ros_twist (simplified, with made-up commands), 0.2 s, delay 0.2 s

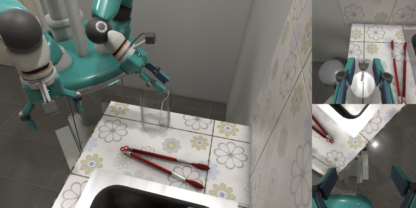R 590 -204 237, 0 0 -100, 0 -100 0, 96. L 561 105 193, 54 54 -65, 70 -71 0, 34. Camera 1067 -202 694, -62 35 -70, 50 87 -1

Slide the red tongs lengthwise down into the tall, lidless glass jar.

right_twist: {linear: {x: 0.070, y: 0.113, z: -0.096}, angular: {x: 0.16, y: -0.36, z: 0.41}}
right_gripper: {position: 0.089}
left_twist: {linear: {x: -0.082, y: -0.084, z: 0.137}, angular: {x: -0.02, y: 0.02, z: 0.04}}
left_gripper: {position: 0.053}
